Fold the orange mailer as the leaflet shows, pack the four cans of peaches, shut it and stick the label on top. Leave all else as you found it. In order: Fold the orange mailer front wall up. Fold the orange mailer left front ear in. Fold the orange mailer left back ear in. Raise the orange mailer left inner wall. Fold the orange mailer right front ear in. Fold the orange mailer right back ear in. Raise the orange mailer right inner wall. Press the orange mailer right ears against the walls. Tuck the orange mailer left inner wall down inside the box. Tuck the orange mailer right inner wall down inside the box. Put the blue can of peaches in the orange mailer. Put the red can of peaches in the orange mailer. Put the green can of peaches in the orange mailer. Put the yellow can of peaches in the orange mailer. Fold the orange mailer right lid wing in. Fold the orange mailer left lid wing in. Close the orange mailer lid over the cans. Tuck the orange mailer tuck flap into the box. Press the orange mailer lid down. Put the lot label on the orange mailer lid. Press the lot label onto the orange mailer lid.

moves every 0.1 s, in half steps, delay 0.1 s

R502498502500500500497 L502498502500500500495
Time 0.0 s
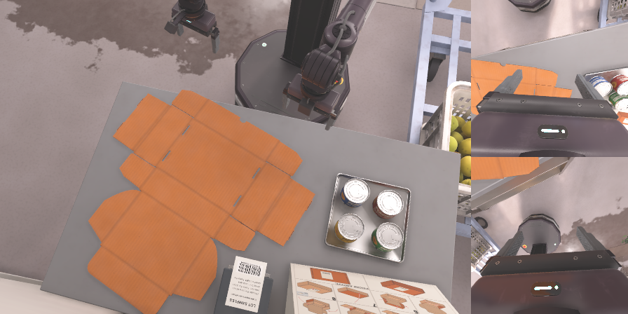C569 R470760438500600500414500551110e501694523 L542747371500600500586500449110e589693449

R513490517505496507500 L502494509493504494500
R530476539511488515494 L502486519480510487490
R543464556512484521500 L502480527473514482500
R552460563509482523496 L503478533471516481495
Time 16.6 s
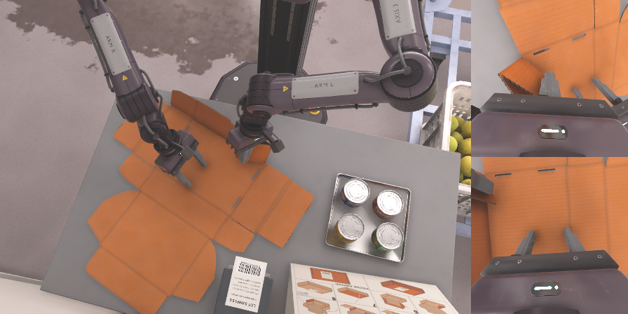C569 R470779342540587473445500417060e417684423 L501772352483595475416473453000e577671351

L524488436493530492500e527470500
L544490428494532490500e544476504
L560494441496532491500e558480507
L574502461495532493500e567480511
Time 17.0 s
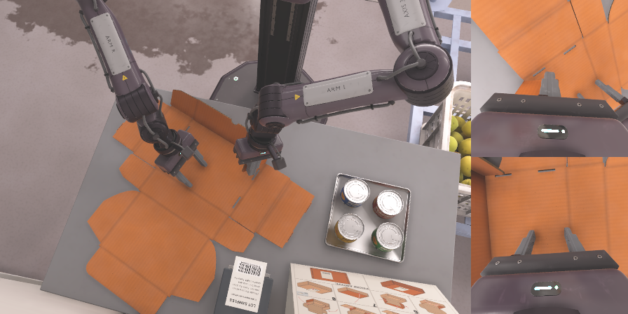C569 R470779342540587473445500417060e417684423 L510770338483595475406477476000e586666351

L560508462493532492500e549488509
L522512447493530492500e510498500
L494512435493530492500e481500494
Re508506493 L486512431492530492500e471498494
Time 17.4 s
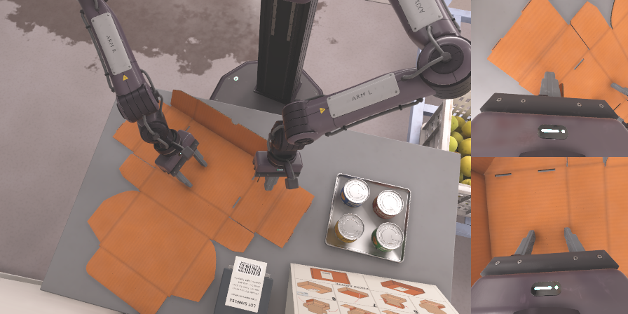C569 R470779342540588473445500417060e417684423 L517772327483595475402482500000e591664352

L484508433492530492500
L484506433492532492500e473510494
L484506433492532492500e472518496
L482506435493530492500
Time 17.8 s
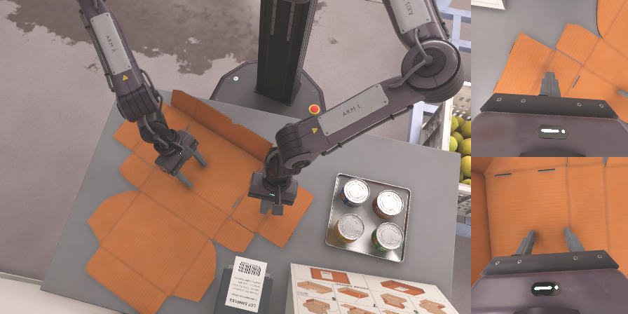C569 R470779342540588473445500417060e417683423 L514774312482595473404489525000e585666351

L480506434493530492500
L480506434491530494500
L480504434491530494500e459518499
L482504435492530492500e453526500
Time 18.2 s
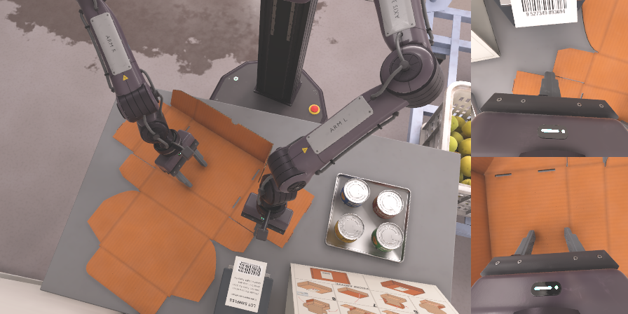C569 R470779342540588473445500417060e417683423 L510775297481594472412496547000e575668350

L486504450495522493500
L493500476497510497500
hold
hold
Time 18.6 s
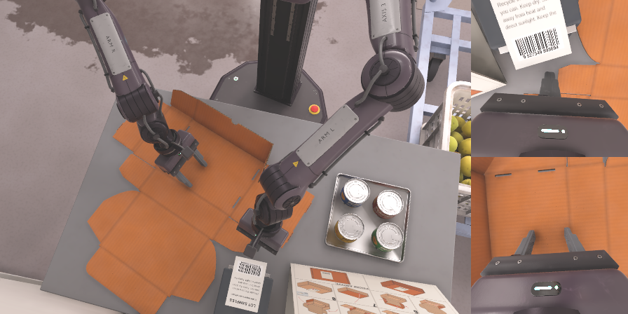C569 R470779342540587473445500417060e417683423 L508776290481594471417500556000e570670350

hold
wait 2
L502502502
hold
hold
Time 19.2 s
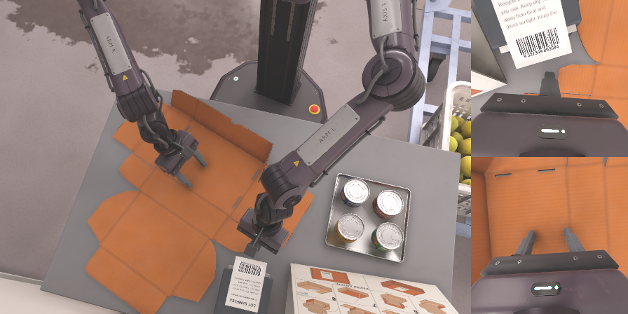C569 R470779342540588473445500417060e417683423 L508776290481594471417500556000e571670350

hold
L499516504
L497530505
L494524507
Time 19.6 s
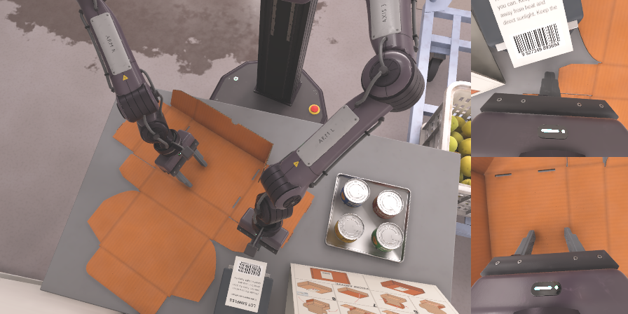C569 R470779342540588473445500417060e417683423 L508779291481594471417500555000e569672351

L493506505
L490506508
L485504511
L483496513
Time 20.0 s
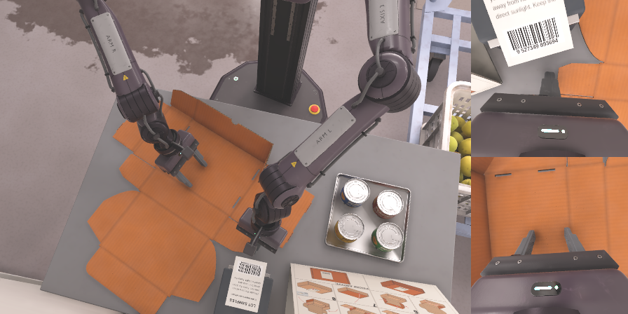C569 R470779342540588473445500417060e417683423 L507780292482594471417501555000e569673351

L485484511
L490462506
L483446511
L473438519
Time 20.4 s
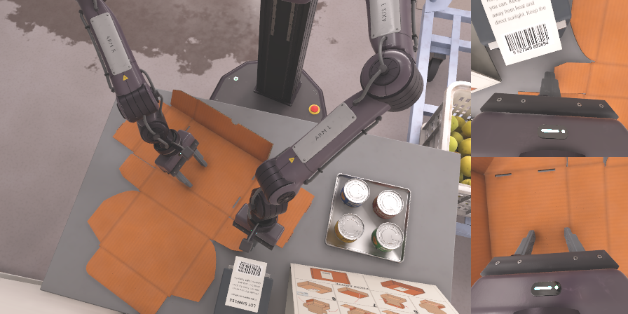C569 R470779342540588473445500417060e417683423 L505773293482594471417501555000e570668350

L462438524
L450446532502502502500
L442460539
L438476542
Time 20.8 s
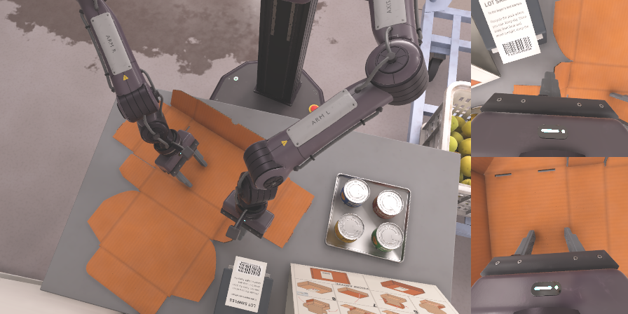C569 R470779342540588473445500417060e417683423 L496760299481594471417500556000e568662350

L435492543e450496505
L436514541
L442528539
L451542536
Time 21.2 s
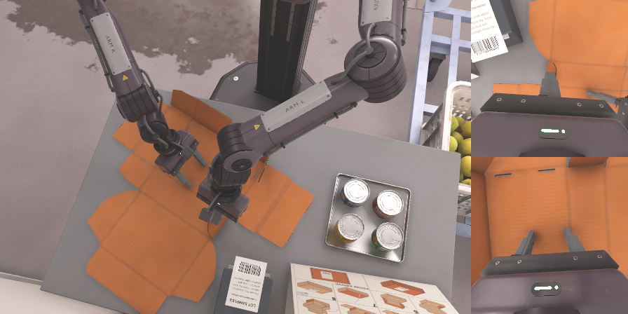C569 R470779342540587473445500417060e417683423 L482763308481594472417500556000e558664351

L456550531
L466558525
L478554518
L502502500
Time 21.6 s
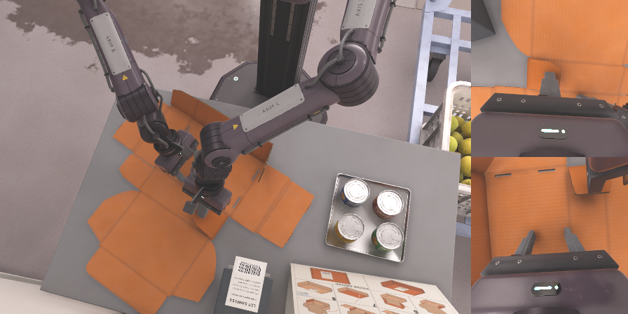C569 R470779342540587473445500417060e417683423 L474774314481594472417500556000e549672354

L526446483
L551430464
L567446455
L575472449
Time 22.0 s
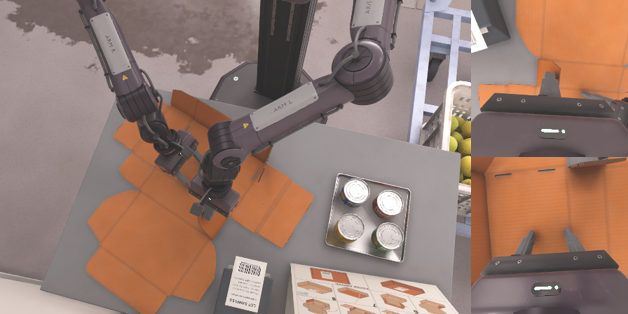C569 R470779342540587473445500417060e417683423 L484763307481594471417500556000e559664351

L581492450502500500515
L590500475507500497500
L598500501511500496530e568480499
L599508518513500495500e565484502
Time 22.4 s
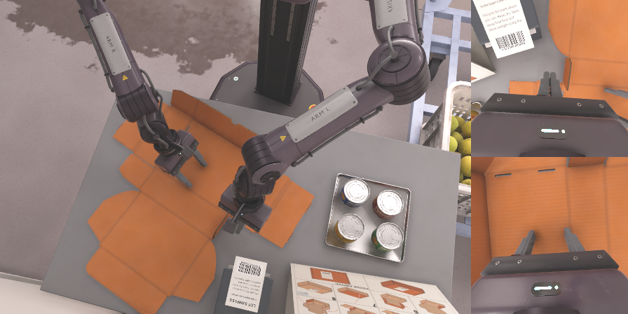C569 R470779342540587473445500417060e417683423 L503762302482595476417498556016e574661350

L597520525513500495529
L592534530513500495500
L585544531513500495516
L583550533515500495500
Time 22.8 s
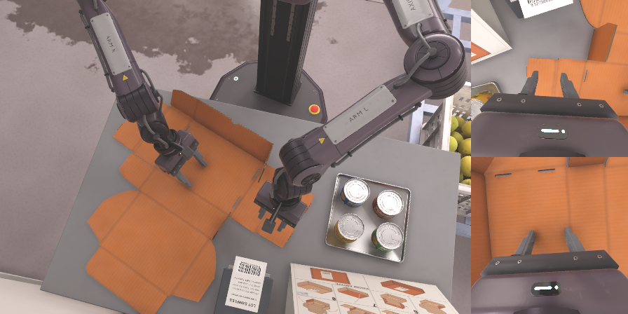C569 R470779342540588473445500417060e417683423 L523768308485598485417496556059e588662352

L577546533513502495500
L547528520
L515508507502500498500
hold
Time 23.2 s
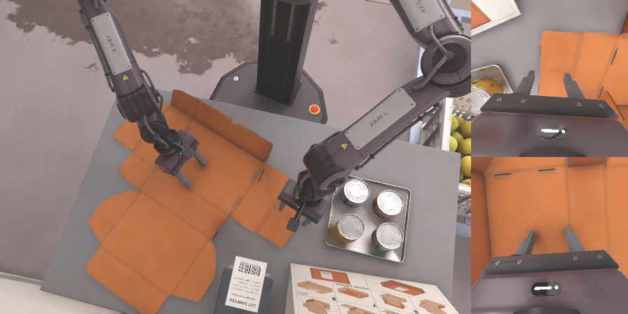C569 R470779342540588473445500417060e417683423 L534775313487599492417494556060e594664353

L498500500
L498504500
L498522502
L498536502
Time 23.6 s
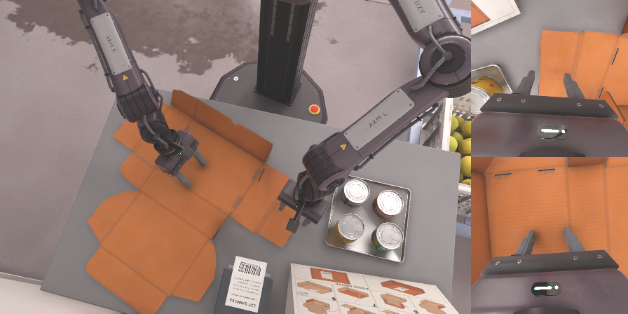C569 R470779342540588473445500417060e417683423 L534777313488599492417494556060e593665353

L495526503
L493510505
L488504510
L485502513502500502500
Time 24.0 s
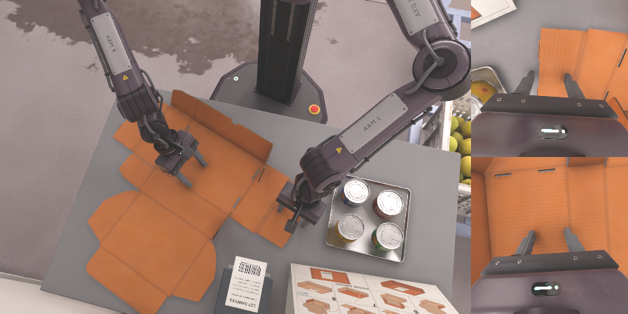C569 R470779342540588473445500417060e417683423 L533780313489599491417496555061e591667353

L485494511
L488484508
L490472506505500507500
L486464507508500512500
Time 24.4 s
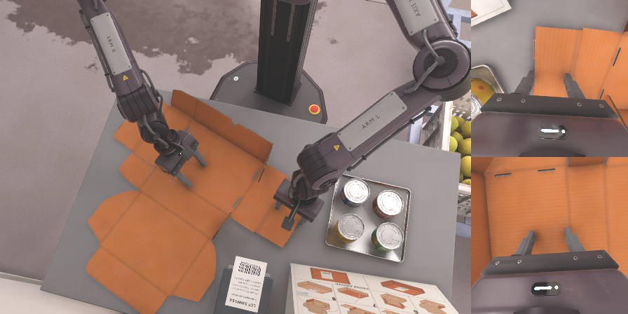C569 R470779342540588473445500417060e417683423 L532777315487599492417493555061e593665353

L483460511509500514500
L479460514511502517500
L476462517511502517500e517488506
L474466517512502519500e515490505
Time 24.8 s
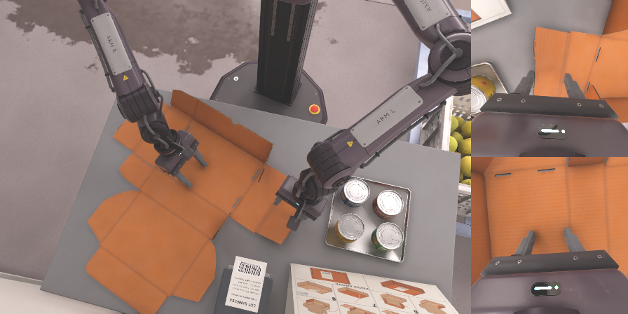C569 R470779342540588473445500417060e417683423 L530769316478597498418482555062e598662355

L479480514516500522500
L481496510516500522460
L486502509511502517460
L483504511506502510460
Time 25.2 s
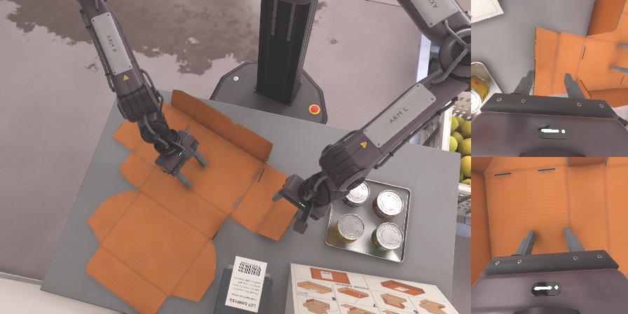C569 R470779342540588473445500417060e417683423 L529766316466594506421469552062e601663356

L483504511
hold
L479506514503502507460
L476512515505502507466
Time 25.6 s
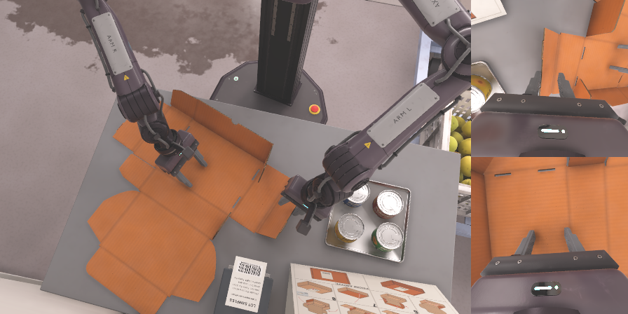C569 R470779342540588473445500417060e417683423 L530764316467594505420469552025e602662356

L479518514505502507500
hold
hold
hold
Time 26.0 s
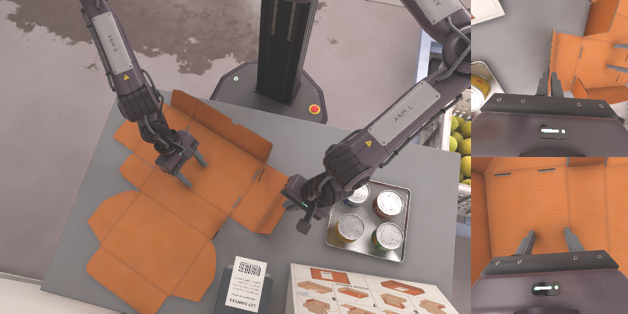C569 R470779342540588473445500417060e417683423 L529763317465594506421467552001e602662356

hold
hold
hold
L479502514492500490500
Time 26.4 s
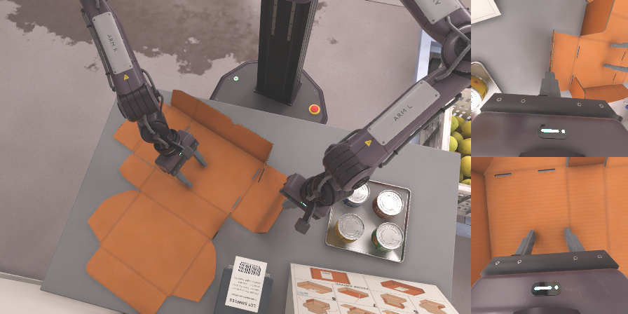C569 R470779342540588473445500417060e417683422 L528762317465593507422466552000e601662356

L467474521486500481500
L459454528482500478500
L461444528480500477500
L458448532483500476500
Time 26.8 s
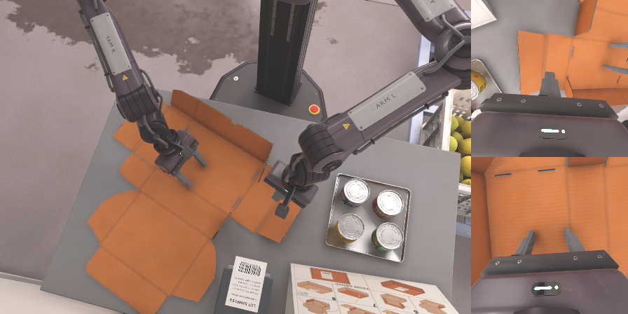C569 R470779342540587473445500417060e417683423 L520754322480598496418486555000e595656354

L452458532485500476500
L447470536485500476500
L445478537485500476500e395472493
L444488541484500478500
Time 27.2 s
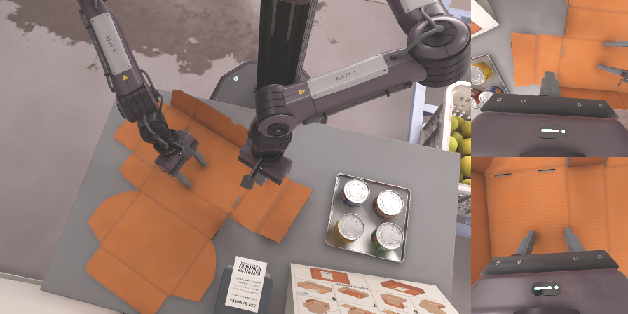C569 R470779342540588473445500417060e417683423 L509747329498599485417507556000e577649352

L446496539484500480522e390482509
L468500524490500488500e424488510
L490500506497500495500
hold
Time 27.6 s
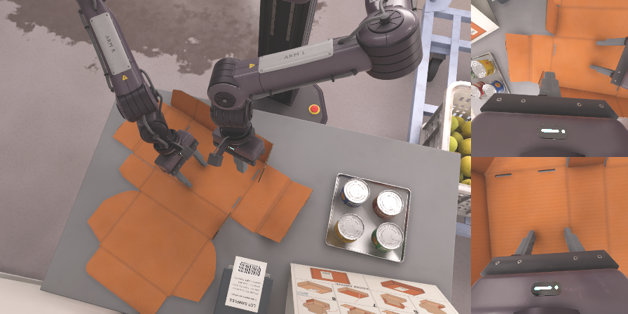C569 R470779342541587473445500417060e417683423 L501746335509597477418520554013e561646353

hold
hold
L502494498
L511466488502496500500
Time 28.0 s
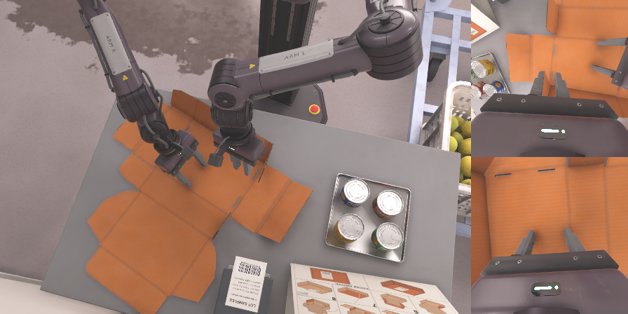C569 R470779342540587473445500417060e417683423 L502746334508597477418520554022e562646353

L518442482502492500506e518456510
L508458493505482503500e502464511
L487486512507470506511e485492505
L477504520509464506500e472500504
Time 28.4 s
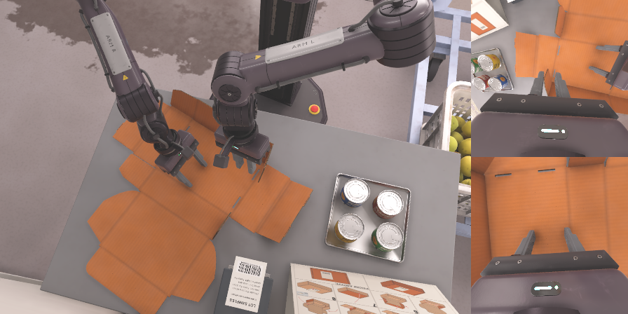C569 R470779342540588473445500417060e417683423 L502737333509598482411516543029e563640355

L475512521509464506510e472502504
L475514521507464506500e477512501
L477514522507464506505
L479514520508464508500
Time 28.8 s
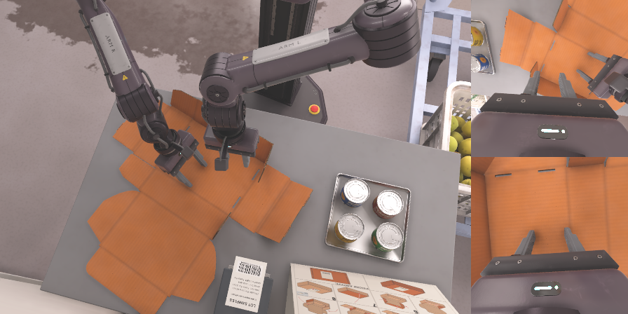C569 R470779342540587473445500417060e417683423 L497740338508599490402510517044e558642355

L480518518508464508505
L482522517507464506500
L482524517507464506505
L484526515508464508500
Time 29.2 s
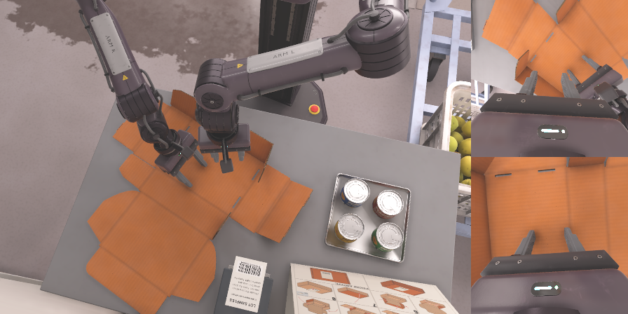C569 R470779342540587473445500417060e417683423 L492745342505600498401505490054e557648354

L487528512508466508505
L490532508507466506500
L492532507507464506505
L495534505508464508500
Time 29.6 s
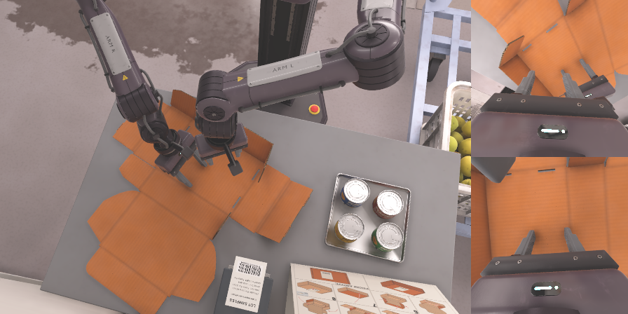C569 R470779342540587473445500417060e417683423 L489751344500600504407501463064e558655352

L497534503508464508505
L497534503507464508500
L497534503507464508505e513526497
L497534503509466506500
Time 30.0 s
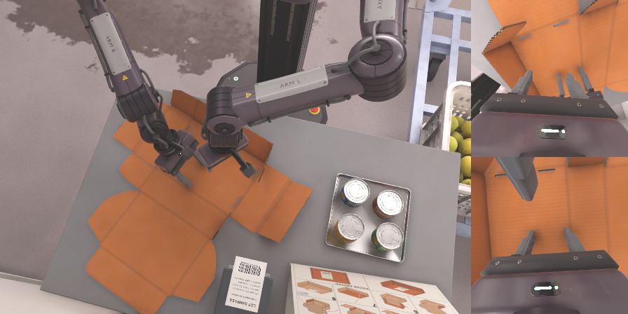C569 R470779342540587473445500417060e417683423 L488759345492599509421499439074e562662351

L496534501509466506505
L497536503507464508500
L498538502507466508500
L495558505505476505500
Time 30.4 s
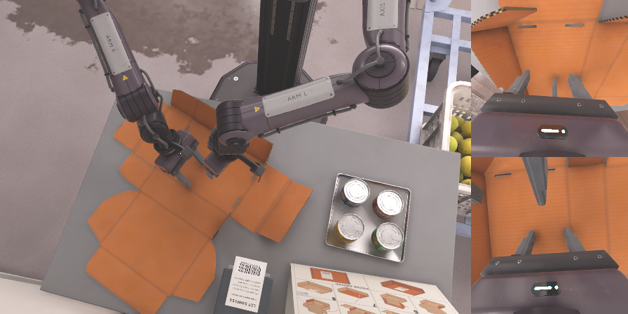C569 R470779342540587473445500417060e417682423 L487767345484598511440500420079e565669351

L492572507502488502500
L494550507502496500500
L498516502
hold
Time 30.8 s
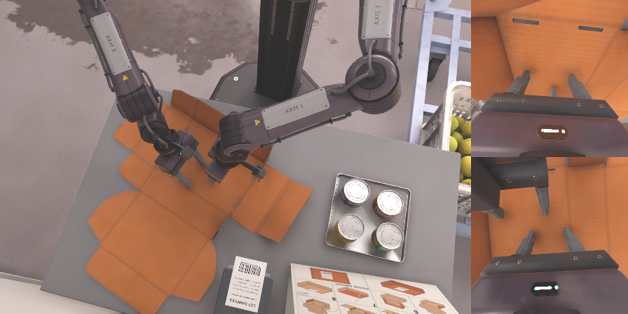C569 R470779342540587473445500417060e417682423 L486777346483598512444500417079e563676352

hold
L505470497495516503500
L507440495490530506497
L514430491489534506500
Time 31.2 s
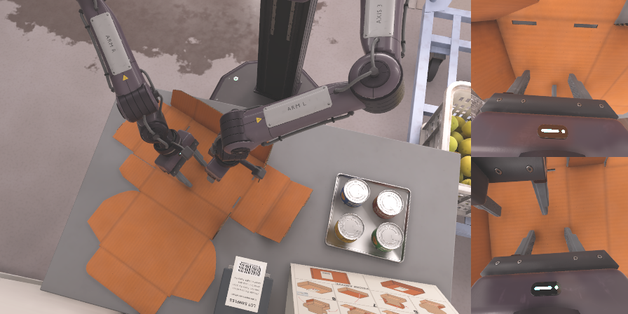C569 R470779342540587473445500417060e417682423 L487771346482598510435496424079e566671351

L523436489491536504500
L528440486491536504500
L532442483490534506497
L539444480490534506500
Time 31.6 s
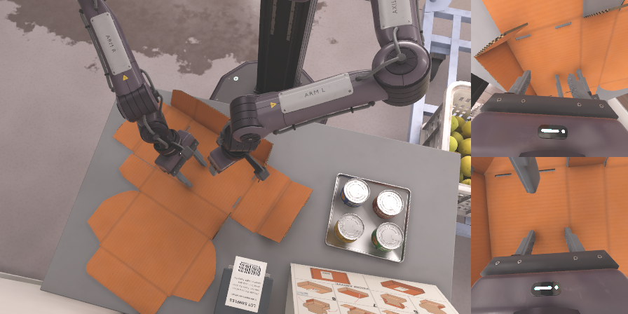C569 R470779342540587473445500417060e417682423 L492757343480598507418487444073e575662350

L544450475490536506500e542458505
L545456471491536504500e546462506
L548460469491534504497e547474508
L550470466491534504500e547480510
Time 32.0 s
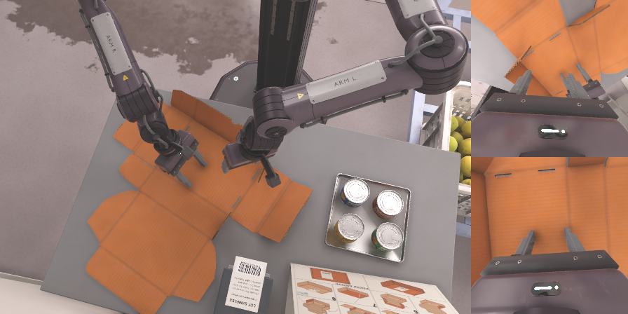C569 R470779342540587473445500417060e417682423 L503746337478597505407481470070e586654352

L552480460490536506500e543484511
L552494458490536506500e541494511
L553508456490534506496e537500510
L550522458490534506500e527504508
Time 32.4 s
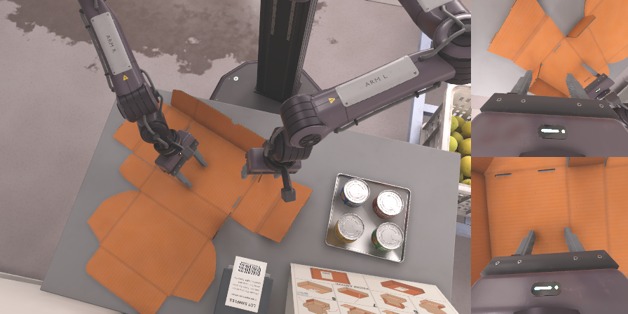C569 R470779342540588473445500417060e417682423 L514745328475597504403475498066e596652355

L547532461489534506500
L545538463489536506500
L547542465489536504496
L544544469490534506500
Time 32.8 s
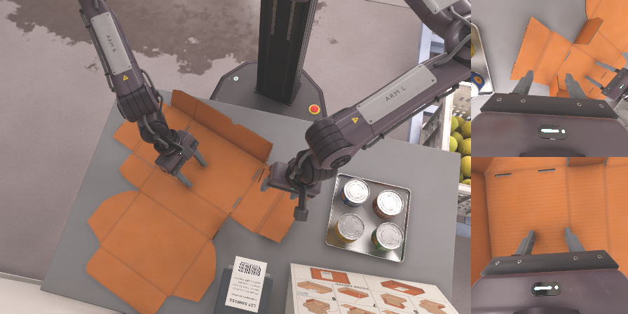C569 R470779342540588473445500417060e417682423 L525753320472596504408472526062e600655356

L539546470490534506500
L534552475489534506500
L525556481489532506500e494534499
L506560491493520503500e488542491
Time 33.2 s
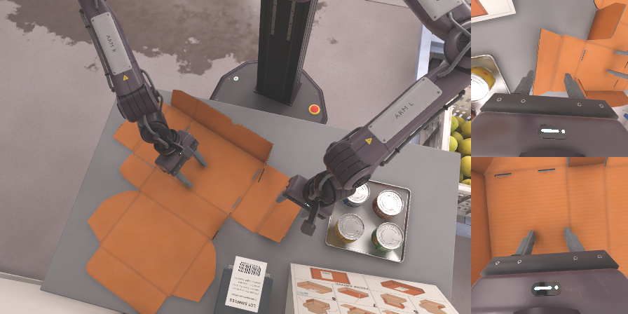C569 R470779342540588473445500417060e417682423 L532764314469595504419471551062e602660356

L485554503e478542489
L475526511500500502500e483520494
L474496517501500504500
L480474518505500505500
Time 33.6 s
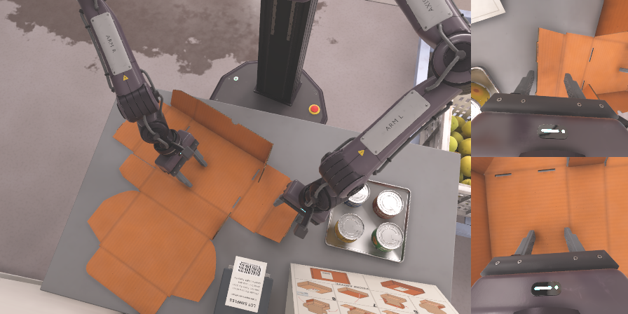C569 R470779342540588473445500417060e417682423 L528770316467594505421470553062e599664355

L486468515507500508497
L492480508
L498494502
hold
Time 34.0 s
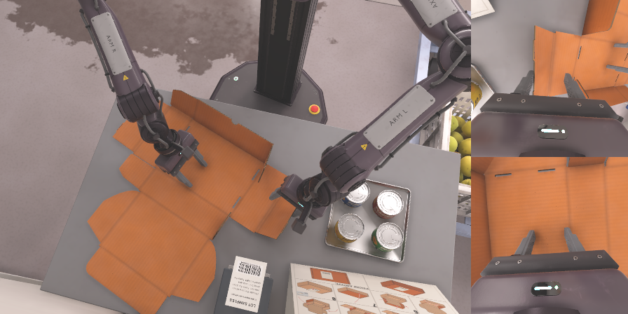C569 R470779342540588473445500417060e417682423 L527766318464593507422466552060e601663356

L500500502500500500460
L500500502500500500460
L498500502500500500460
L498500502500500500469
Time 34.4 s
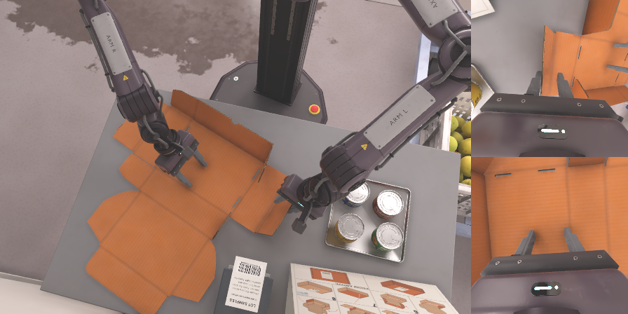C569 R470779342540588473445500417060e417682423 L527766318464593507422466552017e601663356

hold
hold
L502500498
hold
hold
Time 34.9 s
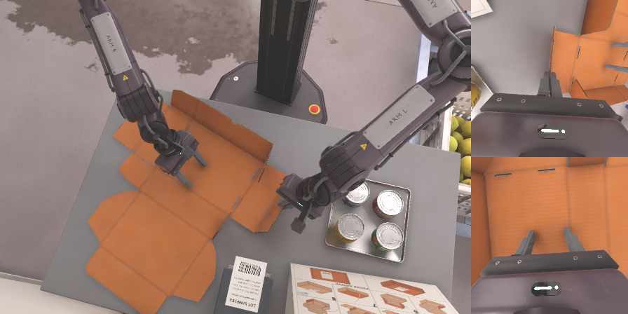C569 R470779342540588473445500417060e417682423 L526766318464593508422465553002e601663356

L493472505492500488500
L481444512484500478500
L471436520483500474500
L464442525483500476500
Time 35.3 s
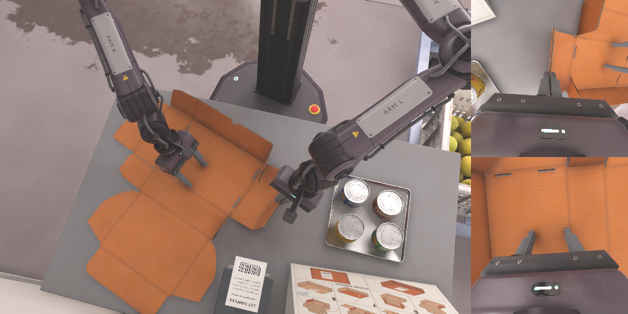C569 R470779342540588473445500417060e417682423 L523757321476597499419480555002e598657355

L457450529485500476500
L452458531485500476500
L447466536484500478500e412470489
L445474537486500479500e399472494
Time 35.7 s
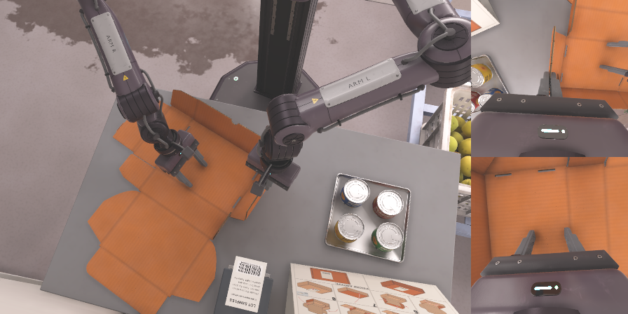C569 R470779342540588473445500417060e417682423 L512748327494599487417503555002e582650352

L442484541486500479500
L442492539486500481520
L464496525492502488500
L486498509
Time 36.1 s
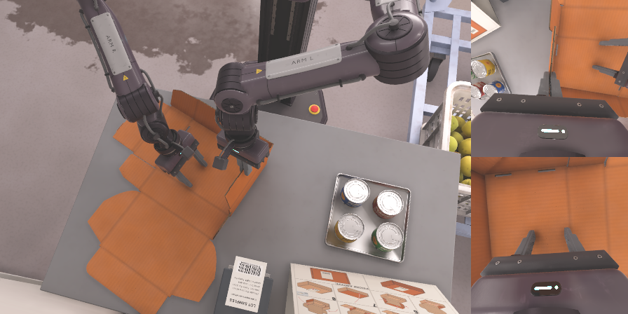C569 R470779342541587473445500417060e417682423 L502746334509597477419520554003e562648352

hold
hold
hold
L502496498500498500500
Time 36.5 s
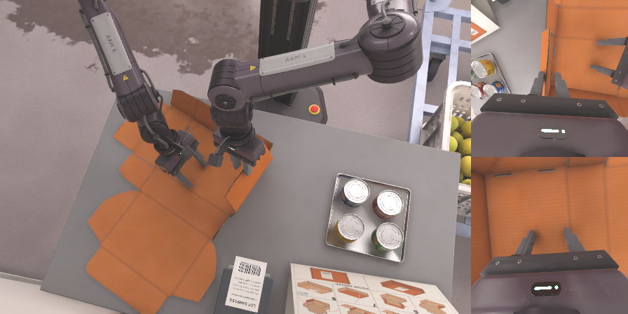C569 R470779342540587473445500417060e417682423 L501746334508597478419520555022e562648352

L513468488500496500500e507466508
L518442482502492502506e516446512
L505456495505480503500e501458513
L489486512509470506511e484486507
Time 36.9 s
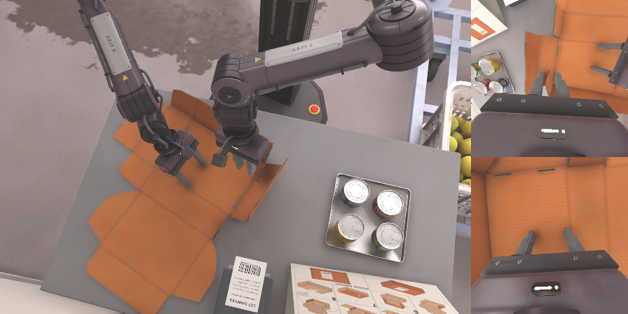C569 R470779342540587473445500417060e417682423 L503737333509598480414517548022e564639354

L478504518509466506500e475508501
L475510519507464506516
L474514523507464506500
L477514522509464506505
